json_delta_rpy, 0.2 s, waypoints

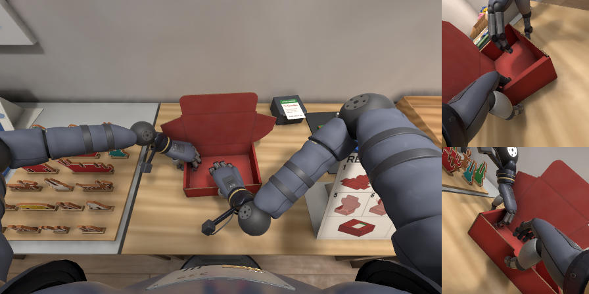R 377 10 871, 34 16 -93, 84 38 38, 52, tips 16 13 124, 21 80 125, 4 80 125, -13 80 122, -27 83 109. L 457 124 821, 0 0 -100, -4 100 0, 26, tips 14 -27 124, 21 -67 126, 4 -67 126, -13 -68 122, -28 -69 109. Base. Head 0 56. Camera 122 0 1449, 57 0 -82, 0 -100 0

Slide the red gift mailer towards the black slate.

{"right": {"position": {"x": -0.1, "y": 0.3, "z": 0.3}, "thumb": {"thumb_x": -0.8, "thumb_y": 0.9, "thumb_z": -0.1}, "middle": {"middle_x": 0.2, "middle_y": -0.2, "middle_z": 0.0}, "ring": {"ring_x": 0.0, "ring_y": 0.1, "ring_z": 0.0}}, "left": {"position": {"x": 0.0, "y": 0.0, "z": 0.1}, "grip": 0.26, "thumb": {"thumb_x": 0.1, "thumb_y": 0.1, "thumb_z": 0.0}, "index": {"index_x": 0.0, "index_y": 0.1, "index_z": 0.0}, "middle": {"middle_x": 0.0, "middle_y": 0.1, "middle_z": 0.0}, "ring": {"ring_x": 0.0, "ring_y": -0.1, "ring_z": 0.0}, "little": {"little_x": 0.0, "little_y": -0.2, "little_z": 0.0}}, "base": {"forward": 8.2, "left": 0.0, "turn_left": 0.0}}
